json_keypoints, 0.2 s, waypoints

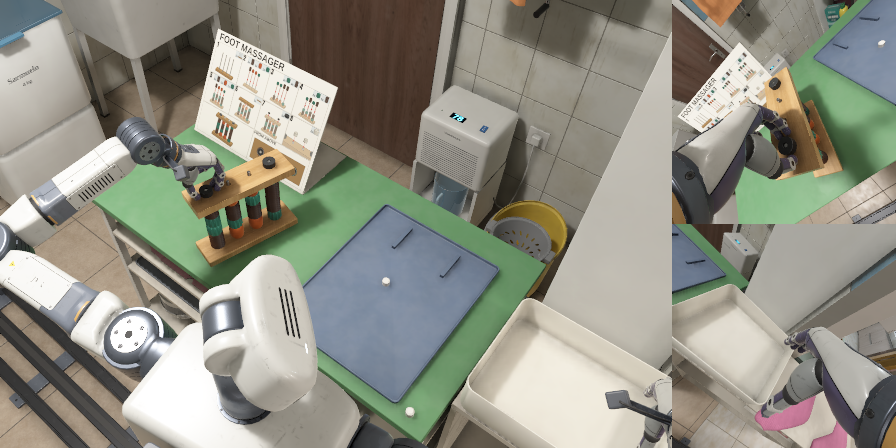R 354 -518 272, 0 0 -100, 100 0 0, 96, tips 15 -12 123, 21 106 124, 4 106 125, -13 107 122, -28 104 102. L 475 423 215, -1 1 -100, -95 31 1, 33, tips 15 -23 124, 24 -71 125, 6 -71 125, -10 -40 64, -22 -39 59. Base. Camera -203 -269 1186, 57 31 -76, 48 -88 0
{"right": {"points": [354.1, -518.0, 392.0, 296.1, -517.9, 272.0, 412.1, -517.9, 272.0], "thumb": [14.9, -12.0, 123.1], "index": [21.1, 105.6, 124.2], "middle": [3.9, 106.3, 125.3], "ring": [-12.6, 106.7, 121.6], "little": [-28.1, 104.4, 102.2]}, "left": {"points": [476.7, 422.1, 335.2, 450.3, 431.3, 215.5, 500.7, 414.9, 214.9], "thumb": [15.3, -22.8, 124.2], "index": [23.7, -71.0, 125.3], "middle": [6.3, -70.6, 125.0], "ring": [-9.9, -39.9, 63.9], "little": [-21.6, -39.3, 58.7]}, "base": [0.0, 0.0, 0.000]}

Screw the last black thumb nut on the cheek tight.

{"right": {"points": [354.3, -517.9, 391.9, 296.3, -518.0, 271.9, 412.3, -517.9, 271.9]}, "left": {"points": [476.9, 422.5, 335.2, 449.8, 417.6, 215.4, 502.3, 426.4, 215.0], "thumb": [14.9, -23.0, 123.8], "index": [23.8, -70.7, 125.3], "middle": [6.3, -70.4, 124.9], "ring": [-9.9, -39.9, 65.9], "little": [-21.3, -38.7, 59.5]}, "base": [0.0, 0.1, 0.000]}
